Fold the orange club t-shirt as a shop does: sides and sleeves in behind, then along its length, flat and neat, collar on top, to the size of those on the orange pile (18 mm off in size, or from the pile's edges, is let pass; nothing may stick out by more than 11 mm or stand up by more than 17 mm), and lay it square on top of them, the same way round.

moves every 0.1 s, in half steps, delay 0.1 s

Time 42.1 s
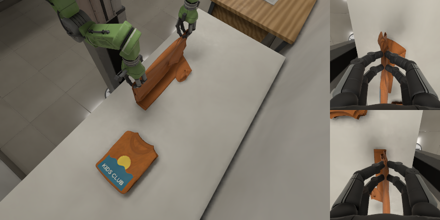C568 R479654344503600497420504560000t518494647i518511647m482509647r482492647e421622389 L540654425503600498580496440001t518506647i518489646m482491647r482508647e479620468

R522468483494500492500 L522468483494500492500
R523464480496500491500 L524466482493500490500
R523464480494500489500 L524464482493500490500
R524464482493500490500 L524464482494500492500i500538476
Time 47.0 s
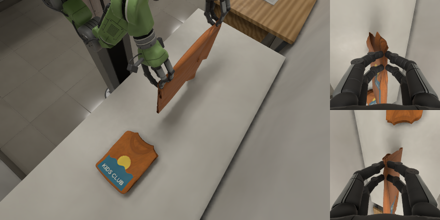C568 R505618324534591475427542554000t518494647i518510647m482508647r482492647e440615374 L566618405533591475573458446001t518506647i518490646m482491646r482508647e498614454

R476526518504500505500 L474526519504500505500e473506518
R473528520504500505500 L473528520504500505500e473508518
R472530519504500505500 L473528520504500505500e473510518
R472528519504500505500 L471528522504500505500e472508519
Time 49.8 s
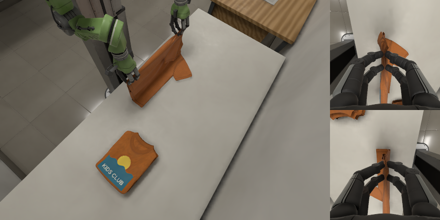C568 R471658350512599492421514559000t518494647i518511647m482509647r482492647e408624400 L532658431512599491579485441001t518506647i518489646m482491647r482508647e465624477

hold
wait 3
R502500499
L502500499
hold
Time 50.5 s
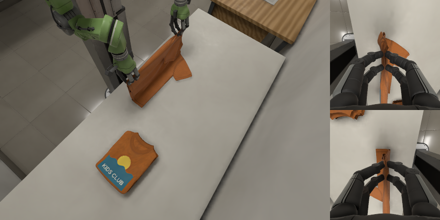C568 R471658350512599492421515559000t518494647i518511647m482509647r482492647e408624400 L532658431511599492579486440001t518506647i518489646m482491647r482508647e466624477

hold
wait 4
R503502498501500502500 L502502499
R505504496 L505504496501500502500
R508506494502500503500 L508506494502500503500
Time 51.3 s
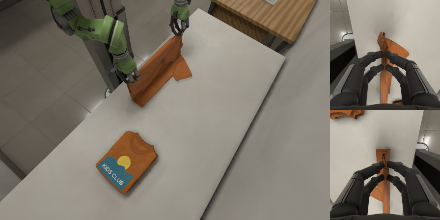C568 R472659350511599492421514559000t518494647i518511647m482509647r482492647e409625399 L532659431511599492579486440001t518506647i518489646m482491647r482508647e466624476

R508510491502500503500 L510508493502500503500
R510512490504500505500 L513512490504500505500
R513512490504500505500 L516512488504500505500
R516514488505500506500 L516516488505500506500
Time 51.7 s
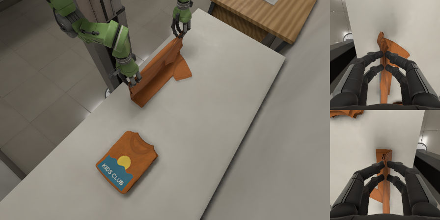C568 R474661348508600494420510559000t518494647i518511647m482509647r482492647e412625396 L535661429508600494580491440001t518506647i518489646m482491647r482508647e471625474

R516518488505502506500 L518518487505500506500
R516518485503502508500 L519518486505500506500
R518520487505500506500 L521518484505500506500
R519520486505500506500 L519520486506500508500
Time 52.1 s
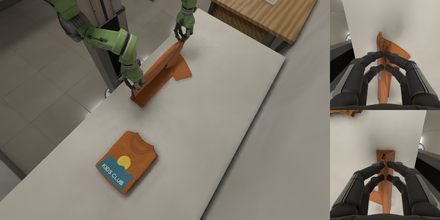C568 R477665345503600498420503560000t518494647i518511647m482509647r482492647e418626391 L539665426502600498580497440001t518506647i518489647m482491647r482508647e477626469

R518520487506500508500 L520518487505500506500
R518518487506500508500 L519518486505502506500
R516518485505500506500 L519520486506500505500
R518520487505502506500 L519520486508500507500
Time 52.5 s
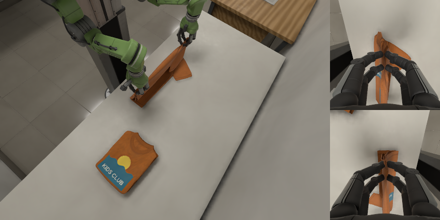C568 R481669342497600503420496560000t518494647i518511647m482509647r482492647e424627386 L543669423497600503580504440001t518506647i518489647m482491647r482508647e484626465

R518520487505502506500e527496480 L519520486506500508500e529496478
R518518487505500506500e527492480 L519518486505502506500e529494478
R516518485505500506500 L518518487505500506500e527496480
R515520486506500508500 L518520487505500506500
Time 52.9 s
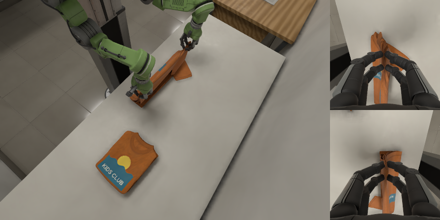C568 R485674339492599507421489560000t518495646i518511647m482509647r482492647e430626382 L547674420492599507579511440001t518506647i518489647m482491647r482508647e491626460

R516520488505500506500 L518520487505500506500
R516520488505500506500 L518520487505500506500
R516520488505502506500 L518520487505500506500i500538475
R516520488505502506500 L518520487505502506500
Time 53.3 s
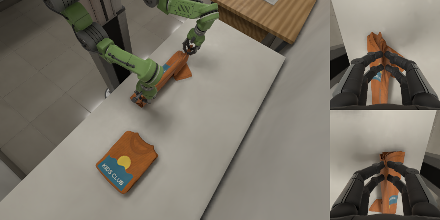C568 R488678337486598511422482560000t518495646i518511647m482509647r482492647e437627377 L551678417486598511578518440001t518506647i518489647m482491647r482507647e497626455

R516520488505500506500 L518520487505502506500
R515520486505500506500 L518518487505500506500
R515520486506500508500 L518518487505500506500
R516520488505500506500 L516520488505500506500
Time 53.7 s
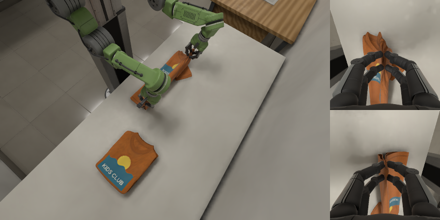C568 R492683334481597515423475559000t518495646i518511647m482509647r482492647e443627371 L555683414481597515577524440000t518505647i518489647m482491647r482507647e504626450

R514520489505500506500 L516520488505500506500
R514520489505502506500 L516520488505500506500
R515520486505502506500 L518520487505500506500
R515520486505500506500 L518520487505500506500t500473483
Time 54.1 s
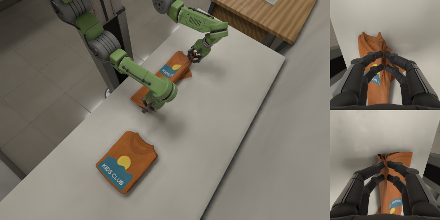C568 R495688331476595520425469559000t518495646i518511647m482509647r482492647e450627366 L558687411476595519575531442000t518505646i518489647m482490647r482507647e511626445

R516520488505500506500 L518520487505500506500
R514520489505500506500 L516522488505502506500
R514520489505500506500 L516522488505502506500
R514520489505500506500 L516520488506500508500
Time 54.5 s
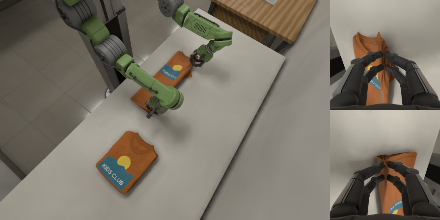C568 R499692329471593524427462557000t518495646i518511647m482509647r482492647e457626361 L562692408471593523573537442000t519505646i518489647m482490647r482507646e518625439

R514520489505502506500 L516520488505500506500
R513522488505502506500 L516520488505500506500m500538474
R514520489505500506500 L516520488505500506500
R513518490505500506500 L514518489504500505500
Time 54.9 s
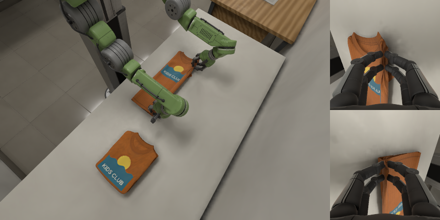C568 R502697326466590528430456556000t518495646i518511647m482509647r482492647e464625356 L565697405465590527570544444000t519505646i518489647m482490647r482507646e526623433

R511516492504500505500 L511516492504500505500
R507512492502500503500 L508512494502500503500
R506508495501500502500 L509508496501500502500
R505506496501500502500 L505506496501500502500
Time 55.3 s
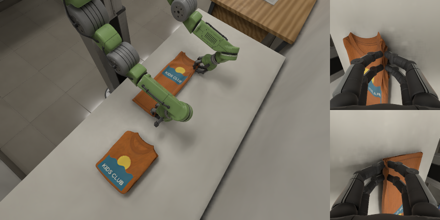C568 R504700324463588530431452555000t518495646i518511647m482509647r482492647e469623352 L568700403463588529569547445000t519505646i518489647m482490647r482507646e532621429

R502504499501500502500 L503504498
R499502498
hold
hold
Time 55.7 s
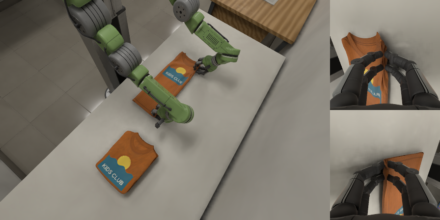C568 R505701324462587530432451555000t518495646i518511647m482509647r482492647e470623350 L569701403462588530569548445000t519505646i518489647m482490647r482507646e533621428

hold
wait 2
R497498502 L497498502
hold
hold
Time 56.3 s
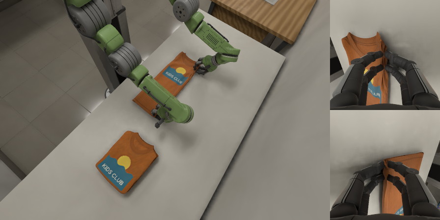C568 R505701324462587530432451555000t518495646i518511647m482509647r482492647e470623351 L568701403462588530569548445000t519505646i518489647m482490647r482507646e533621428

L498498504501500502500
hold
hold
hold
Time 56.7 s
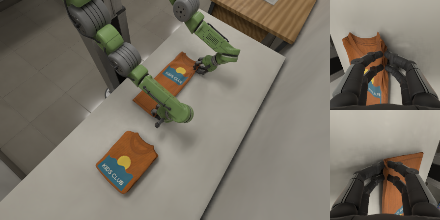C568 R505701324462587530432451555000t518495646i518511647m482509647r482492647e470623351 L568701403462587530568549446000t519505646i518489647m482490647r482507646e533620428

R498496501496500498500t500526484i500461475r500538474 L498496501498502497500i500538475m500538474r500464475
R497494502494502495500t500517490i500471483m500472483r500528483 L497494502497502492500t500482489i500529483m500528483r500474483
R497494502492502489500t500500497i500491494m500492494r500507495 L497494502493502490500t500500497i500509494m500508494r500494495
R497494502489500486500t500488500i500506499m500508499r500491499 L498494501490500487500t500512500i500494499m500493499r500510500
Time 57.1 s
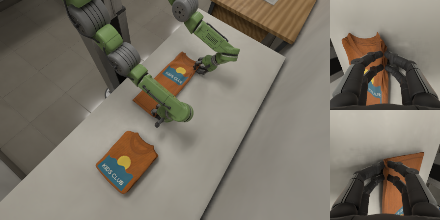C568 R505700324465589528431455557001t518494646i518511647m482509647r482492647e467625353 L568700403465589529569545444001t519506646i518489647m482490647r482507646e530623430

R498496501486500485500t500487501i500509500m500510500r500488500 L498496501488500484500t500513501i500491500m500490500r500512501
R500496500485500484500t500487501i500511501m500512501r500487501 L500498500486500481500t500512501i500489502m500489501r500513501
R502498499486500481500t500495501i500506501m500506501r500493501 L502498499484500482500t500505500i500495501m500495501r500506501
R505500496486500481500t500499500i500501500m500501500r500499500 L503500498485500484500t500501500r500501500
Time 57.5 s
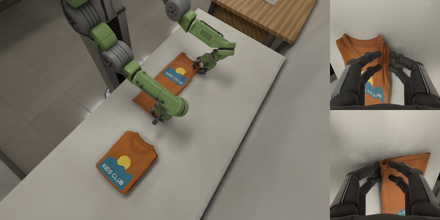C568 R505700324476595519426469560023t518480647i518519646m482519646r482481646e459629360 L569700403476595520574531440023t519520647i518481646m482481646r482519646e522628437

R506502495487500482500i500498500m500498500 L506500495487500482500t500498500
R508502494489500486500t500506498i500491497m500491497r500509497 L508502494488500484500
R510500493492500489500t500501500i500500501m500499500r500501500 L508500491489500488500t500499500
R511498492493500490500i500502501m500502501 L512498489491500492500
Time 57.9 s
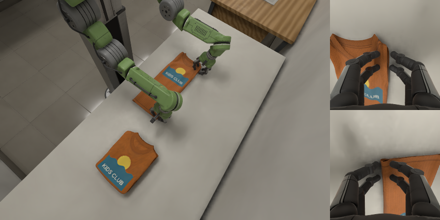C568 R507700322487599510424483562016t518483646i518515645m482515645r482484645e454632363 L571700401487599511577517438023t519519647i518480647m482481647r482519647e517631440

R513498488492500493500 L514498489494500492500
R515498486492500493500 L514498489494500492500
R516496488494500492500 L514498489494500492500
R514496489494500492500 L515498486495500494500
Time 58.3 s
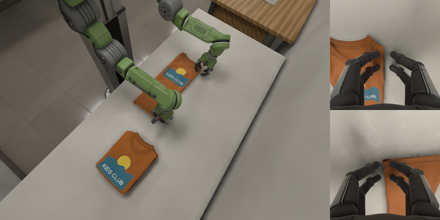C568 R511700319492600505423491563021t518481647i518518647m482519647r482482646e454632363 L574700398493600506577509437022t519519647i518480647m482480647r482519646e517631441

R516496488495500494500 L515496486495500494500
R516498485496500495500 L518496487496500495500
R516496485496500495500 L516496488496500495500
R518492487496500495500 L516492488
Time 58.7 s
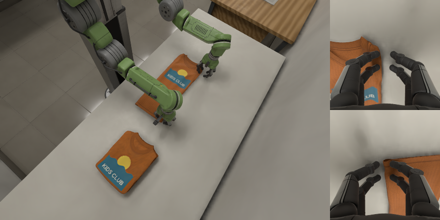C568 R514700316497600502423496563022t518481647i518519647m482519647r482482646e456632362 L578700395497600503578504437022t519519647i518480647m482480647r482519646e518630439

R514484489498500497500 L513484488498500497500
R510480490498500497500 L513480490496500495500
R505484494498500497500 L506486495
L502494499
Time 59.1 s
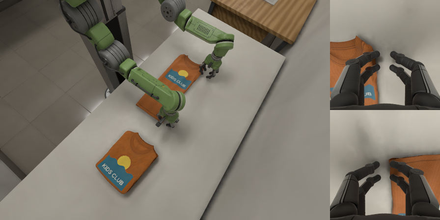C568 R518697313499600500422499563022t518481647i518519647m482519647r482482646e457631361 L581697392500600501578501437022t519519647i518480647m482481647r482519646e519630438

hold
L498498501
Rt500497500i500503500m500503500r500497500 Lt500503500i500498500m500498500r500503500
R498498501t500492500i500509500m500508500r500491500 L497496502t500509500i500492500m500492500r500508500
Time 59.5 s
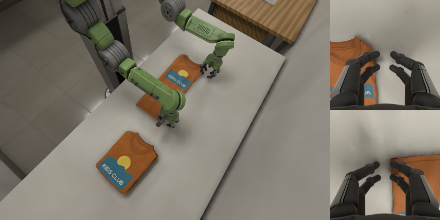C568 R518697313500600500422500563023t518480647i518519647m482520647r482481646e457631361 L581697392500600501578501437023t519519647i518480647m482480647r482520646e520630438

R497494502t500487500i500514500m500513500r500486500 Lt500514500i500487500m500487500r500513500
R495492504t500484500i500517500m500516500r500483500 L495494504t500516500i500483500m500483500r500517500
R494490505500498500500t500483500i500518500m500518500r500482500 L494490505t500517500i500482500m500482500r500518500
R492490506t500483500i500518500m500518500r500482500 L492488506t500517500i500482500m500482500r500518500
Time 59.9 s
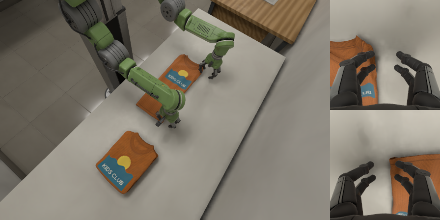C568 R517695314500600500422500563059t518462647i518537647m482537647r482463647e456631361 L581696393500600501578501437060t519538647i518463647m482463647r482537647e519630439

R490490510t500483500i500518500m500519500r500482500 L489488508t500517500i500482500m500482500r500518500
R488490511t500483500i500518500m500518500r500482500 L484490512500498500500t500517500i500482500m500482500r500518500
R486488511t500483500i500518499m500518499r500482500 L482490513t500516500i500482500m500482500r500518500
R482490513t500483500i500518499m500518499r500482500 L481490514t500517499i500482499m500482499r500518499
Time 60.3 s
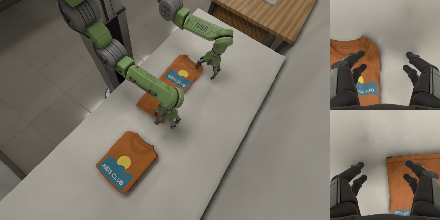C568 R515693316500600500422500563104t518439647i518560647m482560647r482440647e454632363 L578693395500600501578500438105t519561647i518440647m482440647r482560647e516630441

R481492514500498500500t500487499i500514499m500514499r500486499 L479492516t500511500i500486499m500486499r500514499
R481494514t500493500 L479492518
R479494516t500497500i500503500m500503500r500497500 L477494520498498501500t500505500i500497500r500503500
R479494516 L474496519t500502499
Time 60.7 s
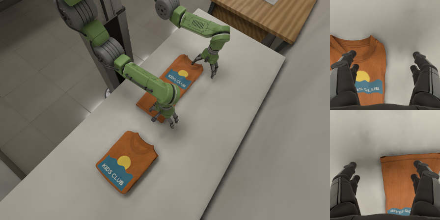C568 R511692319500600500421500562126t518426647i518574646m482574646r482426646e450633366 L574692398500600500579500438126t519573647i518426646m482426646r482574646e512632444

R478496517500498500500 L473496520
R477498520 L473496520
R476498518 L473498520
R478498517 L473500520500498500500
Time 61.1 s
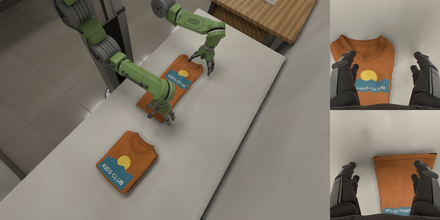C568 R507692322500600500421500561126t518426647i518574646m482574647r482426647e446633370 L568691403500600500579500438126t519574646i518426646m482426646r482574646e506633448

R478500517 L474500522t500500501
R478502517500498500500 L474500522
R476502518 L474502519
R478502517 L474504519
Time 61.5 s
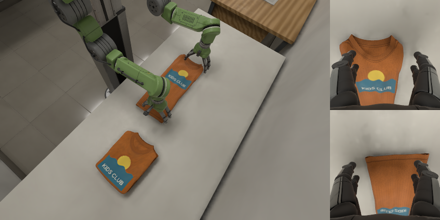C568 R502692326500600500420500561126t518426647i518574646m482574647r482426647e441634373 L563692407500600500579500439126t519574647i518426646m482426646r482574646e501634452

R478504517 L476504518500498500500
R481504514 L479504516
R482504513500498500500 L481504514
R486504511 L484504512
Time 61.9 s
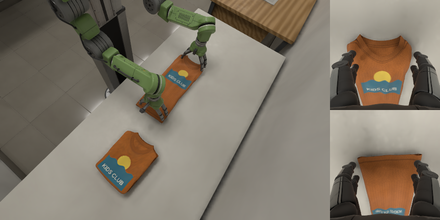C568 R498693329500600500420500560126t518426647i518574646m482574647r482426647e437635376 L559693410500600500580500440126t519574647i518426646m482426646r482574646e496634456

R489504508 L487502510
R492504509 L490502507
R495502506 L494502505
hold
